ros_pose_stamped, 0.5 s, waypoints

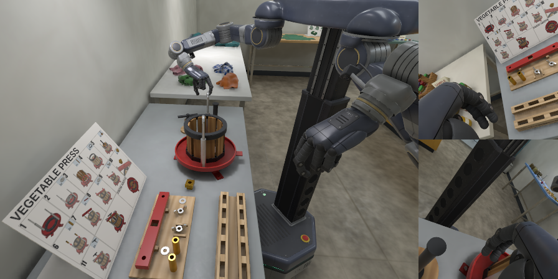R 301 -362 241, -5 15 -99, -60 78 15, 46, tips 15 16 124, 24 77 125, 7 78 125, -10 40 66, -21 39 59. L 397 378 362, 0 0 -100, -97 26 0, 23, tips 15 -28 124, 24 -66 126, 7 -66 125, -10 -40 66, -21 -39 60. Base. Camera 755 598 666, -38 -74 -55, -89 45 1
right_pose: {position: {x: 0.3012, y: -0.3623, z: 0.2413}, orientation: {x: 0.320, y: -0.944, z: -0.080, w: 0.001}}
right_gripper: {position: 0.0462}
right_thumb: {thumb_x: 0.0150, thumb_y: 0.0162, thumb_z: 0.1243}
right_index: {index_x: 0.0237, index_y: 0.0773, index_z: 0.1253}
right_middle: {middle_x: 0.0069, middle_y: 0.0775, middle_z: 0.1249}
right_ring: {ring_x: -0.0098, ring_y: 0.0402, ring_z: 0.0657}
right_little: {little_x: -0.0214, little_y: 0.0390, little_z: 0.0593}
left_pose: {position: {x: 0.3972, y: 0.3781, z: 0.3621}, orientation: {x: 0.610, y: -0.793, z: 0.001, w: 0.001}}
left_gripper: {position: 0.0231}
left_thumb: {thumb_x: 0.0153, thumb_y: -0.0282, thumb_z: 0.1239}
left_index: {index_x: 0.0243, index_y: -0.0663, index_z: 0.1257}
left_middle: {middle_x: 0.0065, middle_y: -0.0662, middle_z: 0.1250}
left_ring: {ring_x: -0.0100, ring_y: -0.0400, ring_z: 0.0658}
left_little: {little_x: -0.0212, little_y: -0.0394, little_z: 0.0597}
base: {forward: 0.0000, left: 0.0000, turn_left: 0.000}

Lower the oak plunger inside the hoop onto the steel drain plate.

right_pose: {position: {x: 0.2204, y: -0.3751, z: 0.1927}, orientation: {x: 0.376, y: -0.925, z: -0.050, w: -0.011}}
right_gripper: {position: 0.0464}
right_thumb: {thumb_x: 0.0150, thumb_y: 0.0161, thumb_z: 0.1243}
right_index: {index_x: 0.0240, index_y: 0.0769, index_z: 0.1251}
right_middle: {middle_x: 0.0069, middle_y: 0.0770, middle_z: 0.1249}
right_ring: {ring_x: -0.0098, ring_y: 0.0402, ring_z: 0.0656}
right_little: {little_x: -0.0207, little_y: 0.0391, little_z: 0.0588}
left_pose: {position: {x: 0.3978, y: 0.3781, z: 0.3623}, orientation: {x: 0.610, y: -0.793, z: 0.001, w: 0.001}}
left_gripper: {position: 0.0233}
left_thumb: {thumb_x: 0.0153, thumb_y: -0.0280, thumb_z: 0.1239}
left_middle: {middle_x: 0.0066, middle_y: -0.0663, middle_z: 0.1249}
left_ring: {ring_x: -0.0100, ring_y: -0.0400, ring_z: 0.0660}
left_little: {little_x: -0.0209, little_y: -0.0394, little_z: 0.0597}
base: {forward: -0.0001, left: 0.0001, turn_left: 0.000}
